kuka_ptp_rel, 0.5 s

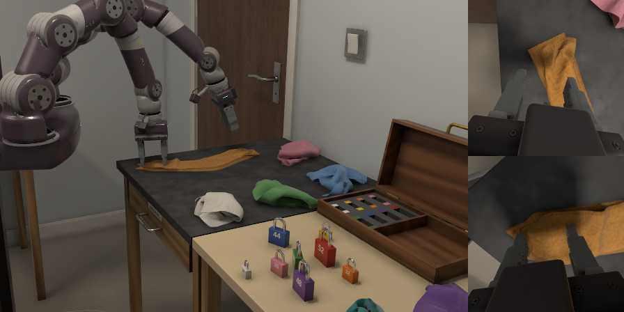R joints -40 31 26 99 -4 22 -41, 361 52 836, 4 0 -100, 100 -9 4, 55. L joints -7 39 17 75 -11 30 24, 614 143 922, 34 5 -94, 15 -99 0, 54. Torso joints 674. Base. Camera 314 -1503 1363, 18 93 -31, 98 -18 2

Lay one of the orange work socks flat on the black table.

R: PTP_REL {A1 0.54, A2 0.47, A3 -0.28, A4 -0.74, A5 -0.54, A6 0.39, A7 -0.12}
R: GRIP(37.1)
L: PTP_REL {A1 0.00, A2 0.06, A3 -0.03, A4 -0.07, A5 0.01, A6 0.06, A7 -0.01}
